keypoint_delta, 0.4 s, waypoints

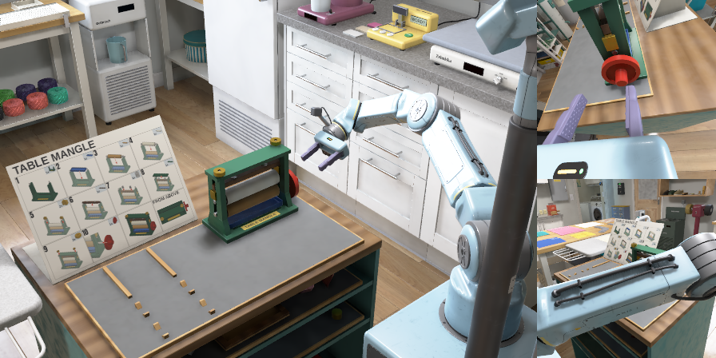R 89 892 1563, -74 34 -58, -61 1 79, 60. Base. Camera 1005, -1 52 85, 100 2 0

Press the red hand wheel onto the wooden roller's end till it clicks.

R502494501508500491493500510 B500500500
